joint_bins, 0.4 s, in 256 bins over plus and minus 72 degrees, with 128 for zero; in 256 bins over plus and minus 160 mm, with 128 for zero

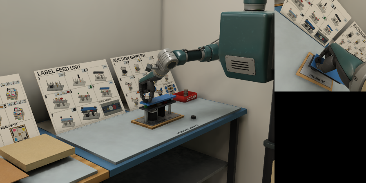R joints 65 32 -85 107 31 -78 78, 546 -10 132, 0 1 -100, 100 1 0, 8, tips 13 30 124, 15 62 125, 7 45 63, -10 42 56, -22 41 51. Torso joints 769. Base. Camera -529 1174 597, 67 -70 -26, -72 -69 0

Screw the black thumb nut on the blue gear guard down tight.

123 108 136 112 126 85 174 0 130 128 128 128 128 128 128 128 128 127 129 128 128 129 127 128 128 128 128
